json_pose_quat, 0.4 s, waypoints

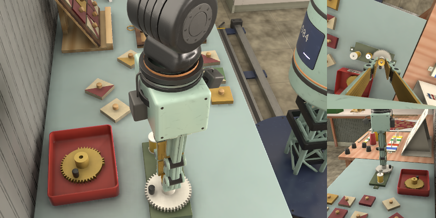R 583 420 77, 0 0 -100, -18 98 0, 25. Camera 650 848 673, -9 -70 -70, -99 12 1
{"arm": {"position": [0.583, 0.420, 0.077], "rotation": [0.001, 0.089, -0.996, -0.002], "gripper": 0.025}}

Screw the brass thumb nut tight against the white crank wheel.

{"arm": {"position": [0.583, 0.420, 0.078], "rotation": [0.001, 0.084, -0.996, -0.001], "gripper": 0.020}}
